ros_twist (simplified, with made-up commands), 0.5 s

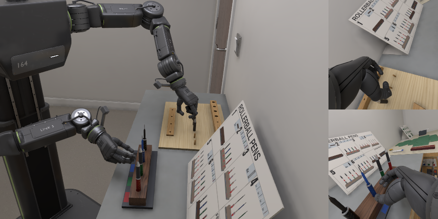R 483 47 73, 58 61 -53, 72 -69 -1, 26, tips 13 20 104, 19 58 105, 5 59 105, -8 34 55, -18 33 50. L 533 307 115, 0 2 -100, -100 7 0, 11, tips 15 -23 90, 14 -57 91, 6 -36 62, -8 -34 55, -18 -33 50. Base. Camera 977 -480 616, -51 73 -46, 81 58 2

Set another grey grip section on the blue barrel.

right_twist: {linear: {x: 0.000, y: 0.000, z: 0.000}, angular: {x: 0.00, y: 0.00, z: 0.00}}
right_gripper: {position: 0.026}
right_thumb: {thumb_x: 0.000, thumb_y: 0.000, thumb_z: 0.000}
right_index: {index_x: 0.000, index_y: 0.000, index_z: 0.000}
right_middle: {middle_x: 0.000, middle_y: 0.000, middle_z: 0.000}
right_ring: {ring_x: 0.000, ring_y: 0.000, ring_z: 0.000}
right_little: {little_x: 0.000, little_y: 0.000, little_z: 0.000}
left_twist: {linear: {x: -0.005, y: 0.127, z: -0.052}, angular: {x: -0.04, y: 0.00, z: -0.13}}
left_gripper: {position: 0.011}
left_thumb: {thumb_x: 0.000, thumb_y: 0.000, thumb_z: 0.000}
left_index: {index_x: 0.000, index_y: 0.000, index_z: 0.000}
left_middle: {middle_x: 0.000, middle_y: 0.000, middle_z: 0.000}
left_ring: {ring_x: 0.000, ring_y: 0.000, ring_z: 0.000}
left_little: {little_x: 0.000, little_y: 0.000, little_z: 0.000}
cmd_vel: {linear: {x: 0.000, y: 0.000}, angular: {z: 0.000}}
